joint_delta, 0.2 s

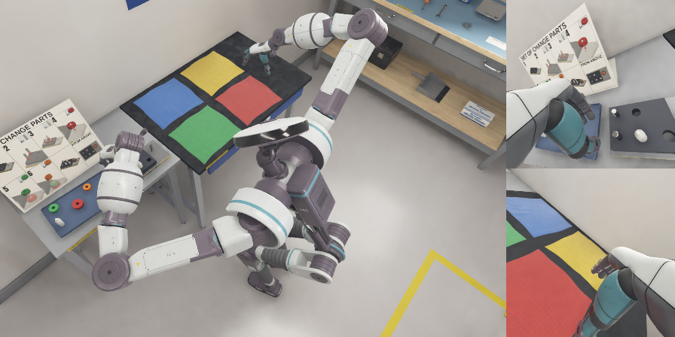R joints 47 137 -41 115 -29 19 152, 544 -630 959, 0 0 -100, 100 0 0, 119, tips 21 -14 152, 30 130 154, 6 130 155. L joints 117 52 -67 118 56 -98 69, 740 217 940, -4 5 -100, -97 -22 2, 34, tips 21 -31 153, 30 -85 154, 6 -86 154. Torso joints 276. Base. Camera -53 646 2158, 21 -50 -84, -87 -48 7

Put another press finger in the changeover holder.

R499500500500500499500500t500500500 L491540508493504537470500t500500500i500500501m500500500 B500500500
